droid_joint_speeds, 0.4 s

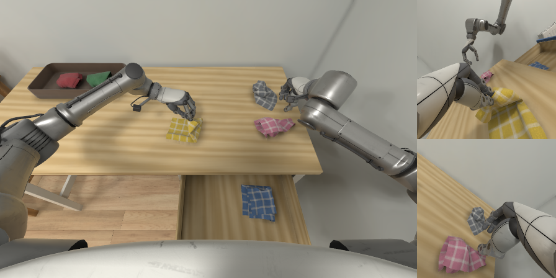R joints 25 55 -34 127 22 -77 58, 611 -288 982, 17 0 -99, 99 0 17, 36, tips 14 25 134, 25 77 135, 7 77 135, -11 77 131. L joints 45 44 -45 93 115 -59 -64, 600 77 915, -4 -42 -91, 10 90 -42, 0, tips 17 -41 136, 26 -54 136, 8 -54 137, -11 -51 131. Torso joints 772. Base. Head 0 56. Camera 127 0 1459, 56 0 -83, 0 -100 0

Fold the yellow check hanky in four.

[0.00, 0.00, 0.00, 0.00, 0.00, 0.00, 0.00, 0.66, 0.000, 0.000, 0.000, 0.000, 0.000, 0.000, 0.000, 0.000, 0.000, 0.000, 0.000, 0.000, -0.16, -0.03, 0.21, -0.27, 0.25, -0.21, -0.39, 1.00, 0.000, 0.000, 0.000, 0.000, 0.000, 0.000, 0.000, 0.000, 0.000, 0.000, 0.000, 0.000, 0.000, 0.000, 0.000, 0.000, 0.00, 0.00]
